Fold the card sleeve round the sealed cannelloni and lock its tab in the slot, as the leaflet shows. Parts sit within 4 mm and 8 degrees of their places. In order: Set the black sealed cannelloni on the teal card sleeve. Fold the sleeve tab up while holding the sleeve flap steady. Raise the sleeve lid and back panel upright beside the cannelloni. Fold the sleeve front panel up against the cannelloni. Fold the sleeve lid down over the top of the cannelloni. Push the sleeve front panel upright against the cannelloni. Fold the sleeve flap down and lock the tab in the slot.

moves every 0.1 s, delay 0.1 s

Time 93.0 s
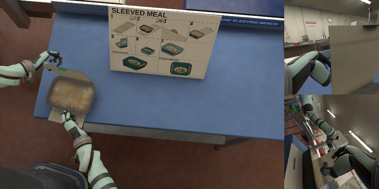C573 R434741299487568572444435551013t534531593i513574599m504539580e487698198 L419738354573568501477526406000t514467590i516457591m505463557e313737313

Rt505550470i508533486m500579499
Rt493534478
Rt491517488i503506494
Rt493506497i502505495m500507493
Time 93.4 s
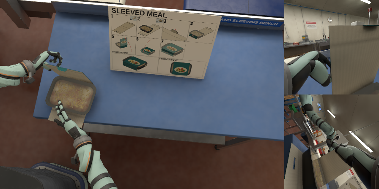C573 R434741299487568572444435551024t553583564i521616586m504623591e487698198 L419738354573568501477526406000t514467590i516457591m505463557e313737313

R498503497t495503499m500505495 L497498498
R497521487 L489494493
R496538477t498501501 L480491490
R496545473 L473494494
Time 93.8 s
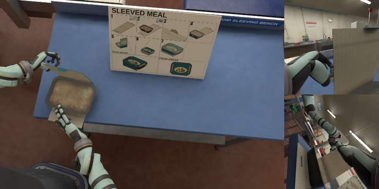C573 R434747296487568573444435551025t547587562i523620581m504628586e488699197 L416736352573568501477526406000t514467590i516457591m505463557e311737313

R496545473 L470499498499500500500
R496544477500500499500e504513516 L476505492497501501500
R497543482e504515522 L485510482494501502500
R498542487 L492515473492500502500
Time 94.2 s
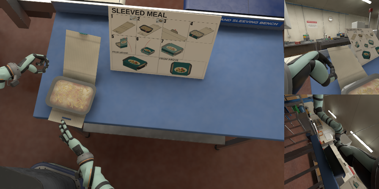C573 R432767285488567573444434551025t547587563i523620581m504629586e489704200 L406737349573569499477523405000t514467590i516457591m505463557e300739313

R499540492 L497518468491500502500
R499538496 L500518465491500502500
R499533498 L500518465491500502500
R499518499 L499518465491501502500
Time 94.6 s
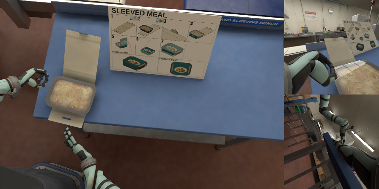C573 R432786282487567573444434551025t547587563i523620581m504629586e491714210 L405746335571570490477510403000t514467590i516457591m505463557e298743312

R499504500 L499516468492501502500e500506498
L499509481495500502500
R499498499500500500500
L499499499
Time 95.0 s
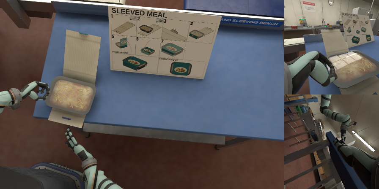C573 R432789282488567573444435551025t547587563i523620581m504629586e491718213 L404752325569571484477500403000t514467590i516457591m505463557e298746311

hold
R499498500
hold
R499498500
R500498500
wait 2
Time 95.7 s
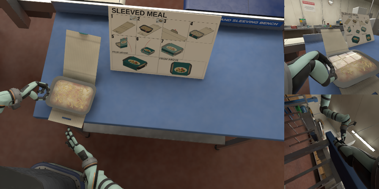C573 R432789283488567573444435551025t547587563i523620581m504629586e491718213 L404752325569571484477500403000t514467590i516457591m505463557e298746311

R498498500 L499499499
R494498505 L499503499500501499500
R490497509e498503514 L500507498
R489496512e497502517 L499507499
R490495512 L499505500
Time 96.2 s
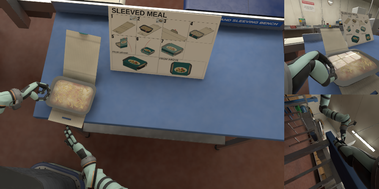C573 R430788285488567573444435551025t547587563i523620581m504629586e490718216 L405754324569570483476500403000t514467590i516457591m505463557e298747311

R494496507 L499503500
L499502499t501493496i502507495m500500501
R499498500 Lt502487493i503512491m500500499
Lt502484490i504515488m500500498
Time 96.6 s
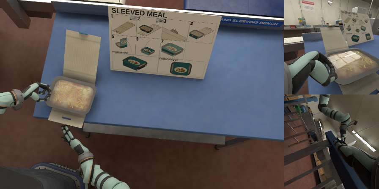C573 R428787288488567573444435551025t547587563i523620581m504629586e490719219 L405755324569570483476500403000t515466589i516458591m505463557e298748310

hold
Lt502484491m500500498
Lm500500498
hold
Lm500499498
R500499499
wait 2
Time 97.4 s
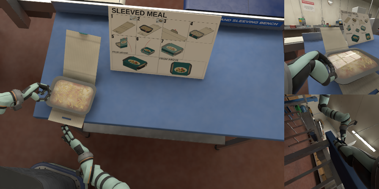C573 R428787288488567573444435551025t547587563i523620581m504629586e490719219 L405755324569570483476500403000t515465589i516458591m506462553e297748310

hold
R498496501 L499501500
R497493501
R498490500
R499489500
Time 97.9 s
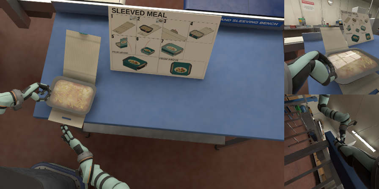C573 R427786289488567573444435551025t547587563i523620581m504629586e490718219 L405755324569570483476500403000t515465589i516458591m506462552e297748310

R500489501
R502488501
R505488502m499501499
R508488504m498502498
